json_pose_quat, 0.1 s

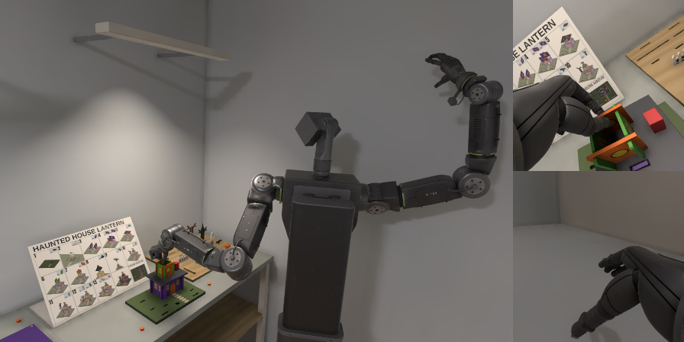R 126 -361 960, 96 28 -6, -8 45 89, 81, tips 13 -10 103, 18 89 104, 3 90 105, -11 90 102, -24 88 86. L 49 618 146, 17 0 -99, -42 -91 -7, 0, tips 13 -34 105, 14 -47 106, 5 -37 56, -8 -35 50, -18 -34 45. Base. Camera -1123 108 818, 97 11 -21, 12 -99 6
{"right": {"position": [0.126, -0.361, 0.960], "rotation": [0.527, 0.288, 0.668, 0.439], "gripper": 0.081, "thumb": [0.013, -0.010, 0.103], "index": [0.018, 0.089, 0.104], "middle": [0.003, 0.090, 0.105], "ring": [-0.011, 0.090, 0.102], "little": [-0.024, 0.088, 0.086]}, "left": {"position": [0.049, 0.618, 0.146], "rotation": [0.019, -0.973, 0.217, -0.082], "gripper": 0.000, "thumb": [0.013, -0.034, 0.105], "index": [0.014, -0.047, 0.106], "middle": [0.005, -0.037, 0.056], "ring": [-0.008, -0.035, 0.050], "little": [-0.018, -0.034, 0.045]}, "base": [0.000, 0.000, 0.000]}

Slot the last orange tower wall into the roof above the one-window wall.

{"right": {"rotation": [0.527, 0.289, 0.668, 0.439]}, "left": {"position": [0.049, 0.617, 0.141], "rotation": [0.020, -0.972, 0.217, -0.082], "thumb": [0.013, -0.033, 0.105], "index": [0.014, -0.048, 0.106], "middle": [0.005, -0.037, 0.055], "ring": [-0.008, -0.035, 0.049]}}
